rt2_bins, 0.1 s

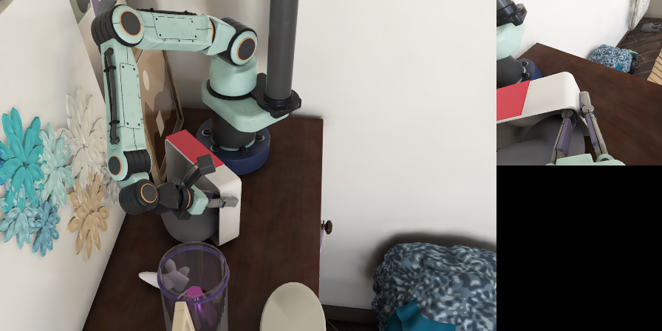R 184 224 132, -84 1 -54, 1 100 1, 2. Camera 615 806 866, -47 -57 -67, -78 62 2

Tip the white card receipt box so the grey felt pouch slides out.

0 130 128 127 128 134 129 255
